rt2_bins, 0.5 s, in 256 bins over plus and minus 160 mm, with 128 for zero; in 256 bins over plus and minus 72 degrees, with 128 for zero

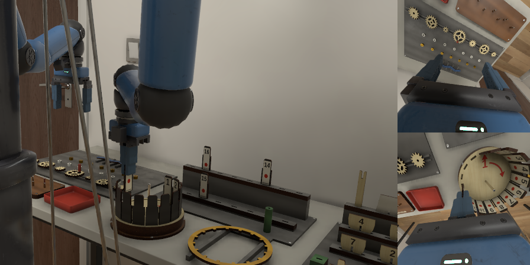R 368 1 122, 0 0 -100, -29 -96 0, 3. L 565 297 224, 0 0 -100, 0 100 0, 94. Base. Camera -555 -462 455, 93 29 -22, 31 -95 6

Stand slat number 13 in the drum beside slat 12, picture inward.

0 127 132 117 128 129 130 255 128 128 128 128 128 128 0 128 128 128
